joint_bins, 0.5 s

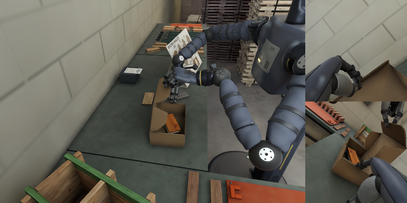R joints 65 51 -87 100 114 -32 -54, 499 -89 889, 8 30 -95, 22 92 31, 96, tips 15 -12 123, 24 105 125, 6 107 125, -10 41 66, -21 39 59. L joints 38 36 -46 132 -2 -68 52, 545 83 1074, 66 -17 -73, -71 18 -68, 0, tips 15 -38 125, 24 -52 125, 9 -52 126, -10 -42 56, -22 -42 51. Torso joints 711. Base. Camera 571 846 1528, 5 -82 -58, -100 -3 -4

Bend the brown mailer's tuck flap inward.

128 129 128 129 127 129 129 233 128 128 128 127 128 128 129 128 128 128 128 128 128 128 128 91 133 126 130 60 166 155 0 127 147 135 130 118 132 131 117 133 128 128 128 128 128 128 128 128 128 128
